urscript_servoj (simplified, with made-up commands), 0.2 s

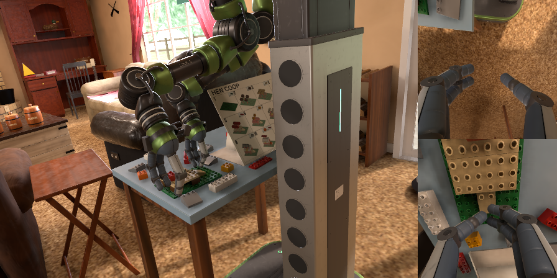R joints -61 17 48 35 -86 55, 225 174 51, 1 0 -100, 100 -6 0, 0, tips 0 -9 145, 12 9 146, -12 5 147. L joints 90 -27 109 -41 -84 -85, 10 419 140, -1 0 -100, -100 0 1, 42, tips 0 30 145, 12 -29 146, -12 -29 147. Torso joints 797. Base. Camera -550 734 462, 74 -59 -33, -65 -75 -13
right: servoj([-1.0687, 0.3050, 0.8329, 0.6181, -1.4945, 0.9611])
right: rq_move(255)
right: set_thumb([0.000, -0.009, 0.145])
right: set_index([0.012, 0.009, 0.146])
right: set_middle([-0.012, 0.005, 0.147])
left: servoj([1.5639, -0.4722, 1.9062, -0.7074, -1.4670, -1.4786])
left: rq_move(170)
left: set_thumb([0.000, 0.030, 0.145])
left: set_index([0.012, -0.029, 0.146])
left: set_middle([-0.012, -0.029, 0.147])
set_torso([0.797])
set_base([0.000, 0.000, 0.0000])

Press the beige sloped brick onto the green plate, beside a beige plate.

right: servoj([-1.0680, 0.3140, 0.8059, 0.6187, -1.4801, 0.9502])
right: set_thumb([0.000, -0.005, 0.145])
right: set_index([0.012, 0.005, 0.146])
left: rq_move(169)
left: set_thumb([0.000, 0.029, 0.144])
left: set_middle([-0.012, -0.030, 0.147])
